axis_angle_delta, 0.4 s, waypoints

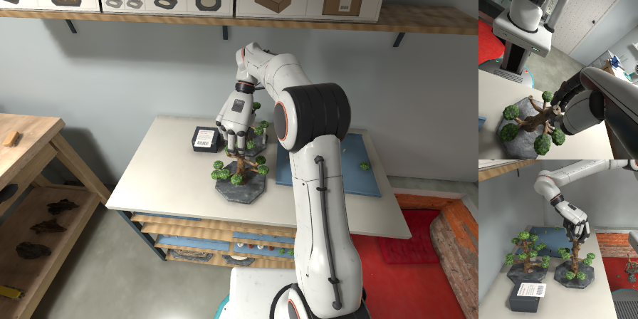R 563 168 224, 0 0 -100, -94 35 0, 18, tips 21 47 177, 34 87 178, 9 86 178, -14 61 80, -31 60 72. Base. Camera 20 160 786, 65 2 -76, 3 -100 0

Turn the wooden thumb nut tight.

position: -0.1 0.0 0.0; rotation: -0.01 0.02 1.00 8.9; gripper: 2.1; thumb: 0.0 -0.2 0.0; index: 0.1 0.2 0.0; middle: 0.0 0.2 0.0; ring: 0.0 0.0 -0.1; little: 0.1 0.0 0.0
base: 0.0 0.0 0.0
